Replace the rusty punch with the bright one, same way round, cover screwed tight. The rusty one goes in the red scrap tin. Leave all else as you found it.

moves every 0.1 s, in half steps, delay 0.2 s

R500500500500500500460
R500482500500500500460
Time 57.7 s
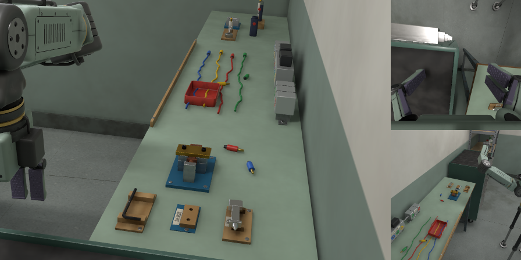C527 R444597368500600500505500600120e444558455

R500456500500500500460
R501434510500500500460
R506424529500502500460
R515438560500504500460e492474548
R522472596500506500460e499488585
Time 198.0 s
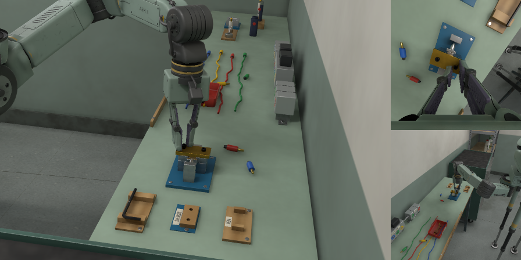C527 R496617474500600500403500474015e439559544

hold
R502500499500518500500
R504500499500562500500
R506500498500600500497e518534503
R508500498500614500500
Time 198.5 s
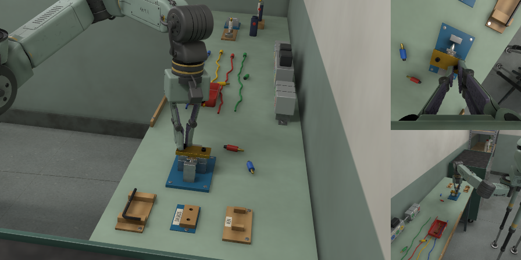C527 R497616474500600500401500486008e441562544

R507500496500616500500
R505502496499616498500e517540502
R505502495499616498500
R504502493500618500500e507504496
R502502493500618500500e503498497
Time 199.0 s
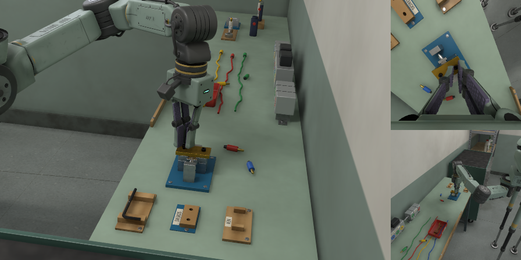C527 R498616473500600500448500585008e446573544

R502502493500616500500e503498497
R500502494500614500500e501496498
R498502494500614500500
R498502494498618501500e500500500
R496502495498618501500e498496501
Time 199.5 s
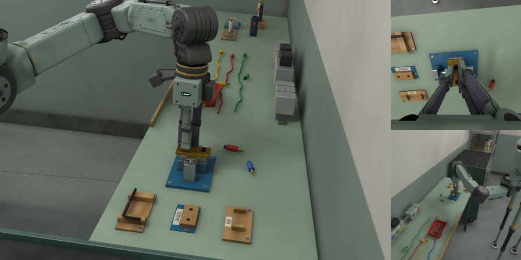C527 R498616471500600500542500591008e447573543

R495502495499616498500e496494501
R495502497499614498500e495498504
R496502499500614500500e501512504
R496502499500616500500e497500503
R494502502500616500500e497502503
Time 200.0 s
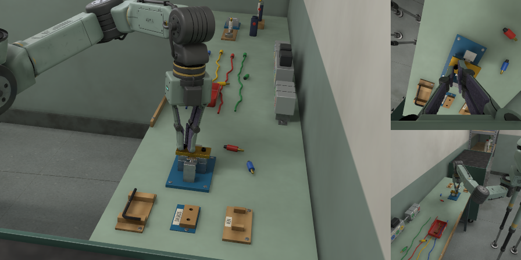C527 R497616470500600500600500493008e447573544

R497502503500616500500e493496504
R497502503498618501500e493502506
R497502505498616501500e493502506
R499502504500618500500e495498504
R500502506499618498500e497504503
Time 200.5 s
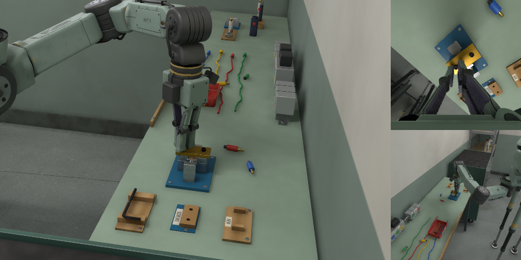C527 R495616471500600500541500409008e445572545

R501502504500596500500e493492504
R501502502500554500500
Re494490502
hold
hold
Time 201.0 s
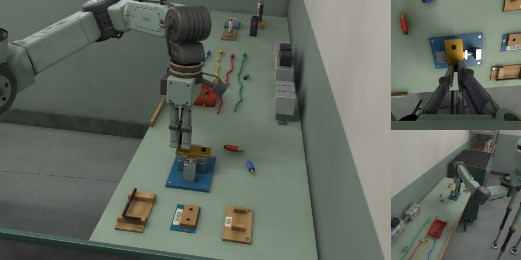C527 R495617472500600500474500403008e444571545

R502502499500500500507
hold
hold
hold
R498500499500480500500
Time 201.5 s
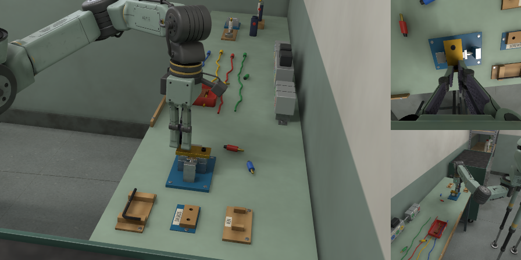C527 R496617472500600500473500404015e444571545

R499500496500436500500e491476498
R501500496500400500500
R501500496500384500500e487456491
R502500493500382500500e494472493
R505498495500384500500
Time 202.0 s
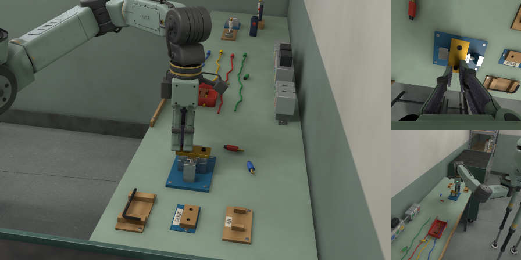C527 R496617471500600500526500403015e442564544

R505500496500386500500e505502496
R505500496500384500500e506506498
R505500496498384501500e506506498
R506500500500384500500e502498499
R507500502500384500500e499494498
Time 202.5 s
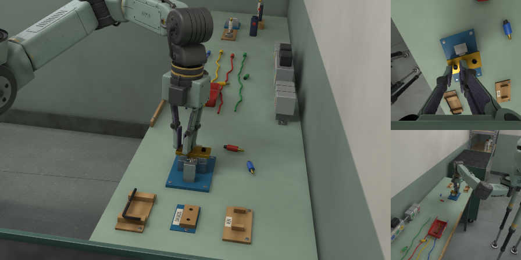C527 R497617470500600500599500489015e443563543

R505500503500384500500e500500500
R505500503500382500500e500500500
R505500505500384500500e501504502
R504500505500384500500e498500501
R502500506500384500500e499504502
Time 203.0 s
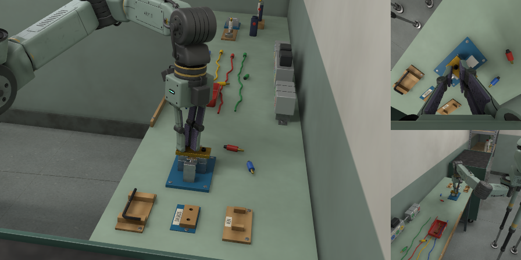C527 R498617471500600500564500577015e443563543

R500500506500384500500
R500500506500382500500e495502505
R498500507500382500500
R497500505498384501500e497506505
R495500504500384500500
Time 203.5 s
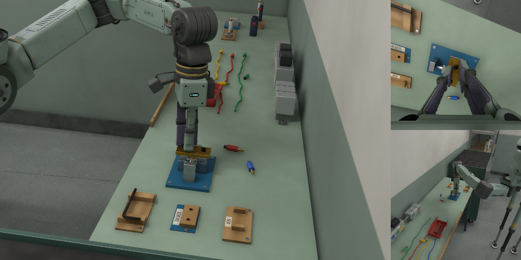C527 R498617472500600500462500592015e442562543

R495500504500384500500e497506505
R494500502500384500500
R494500502498384501500
R494500502500402500500
R498500499500448500500
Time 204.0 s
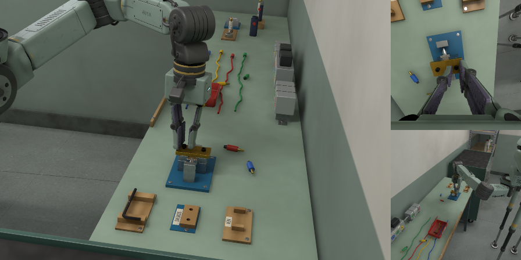C527 R497617473500600500400500508015e440560544

hold
R500500500500498500500
hold
hold
R500500500500500500493
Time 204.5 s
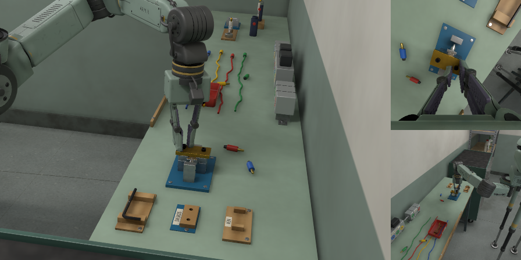C527 R497617473500600500404500474015e439558543

hold
hold
hold
hold
hold
